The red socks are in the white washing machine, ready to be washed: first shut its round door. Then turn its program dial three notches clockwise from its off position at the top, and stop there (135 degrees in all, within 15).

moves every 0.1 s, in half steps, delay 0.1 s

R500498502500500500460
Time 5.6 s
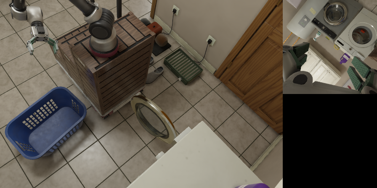C563 R391742431536517408582541540112

R510500496500496502460
R524504487502488506460
R541508477506480512500
R551512470507476516460
R559514466505472516460
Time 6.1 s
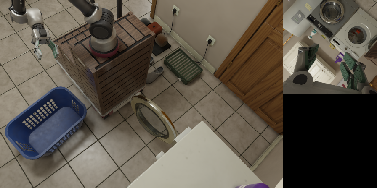C563 R397744427544522413574545549061

R563516464505468518460
R565518466507468520460
R565518466507468520476
R565520468505468520500
R565522468505468522500
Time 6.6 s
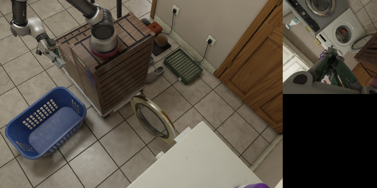C563 R414749417561536430549552570000

R565522470505468522500
R567522470505468522500
R567524472503468520500
R567526472503468520500
R567526474503470522500
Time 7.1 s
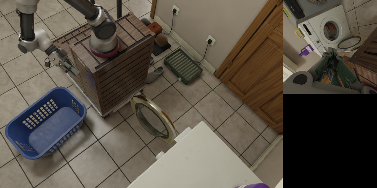C563 R432757409571552452515556582000

R571526477503470524500
R573528479501470524500
R573528481501470522500
R573528483501470522500
R575530485499470524500
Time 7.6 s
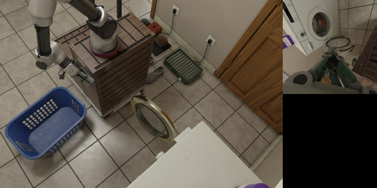C563 R451765402569568473480553582000

R576532489499470524500
R576532493499470524500
R578530495497470524500
R578530499495472524500
R578532503495472524500
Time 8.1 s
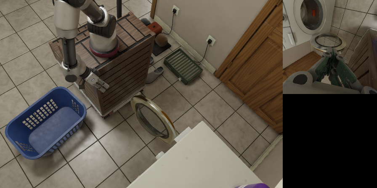C563 R472775399557582490447545572000

R578532507495472526500
R578532511493472526500
R578532515491474524500
R575532517491474524500
R571530521491474526500
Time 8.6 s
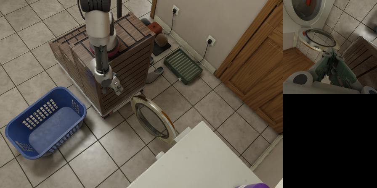C563 R493784401538593498422533553000

R569530525489474526500
R567530528487474524500
R565530530487474524500
R561530532485474523500
R559530534483474523500
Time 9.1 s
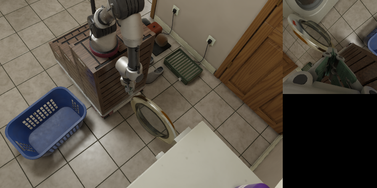C563 R509793406518598495407518532000

R555528534483476521500
R553526534481476521500
R549528536481476521500
R547528536479476519500
R543530534479476519500
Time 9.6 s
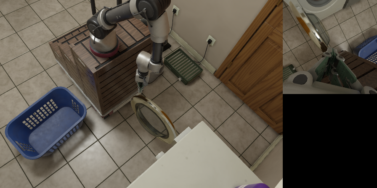C563 R525802416497598479400498506000

R543530532477476519500
R539532531477476519500
R537534531477476519500
R535536529477478517500
R533538527475478517500
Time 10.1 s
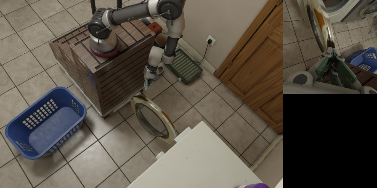C563 R536812424486590458403479486000

R531542523475478517500
R527546519475478517500
R526552513475478519500
R522554507477480519500
R518556501479482517500
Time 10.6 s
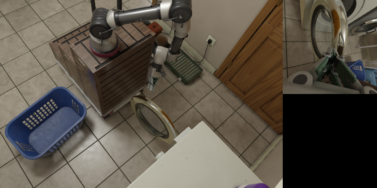C563 R544825429482575436413458475000

R512550496481484513500
R508542494486488511500
R504528494492492506500
hold
R498500500500500500500
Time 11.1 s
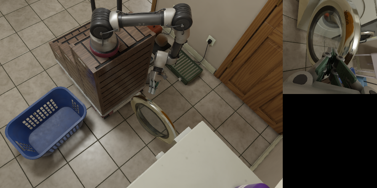C563 R547836428482564425421445472000

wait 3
R498496500
hold
R496494500
hold
hold
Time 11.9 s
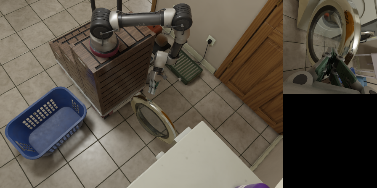C563 R547836428482564425421445472000

hold
R486496487500496500500
R473498475500492500500
R465498465498492500500
R463498463498492500500
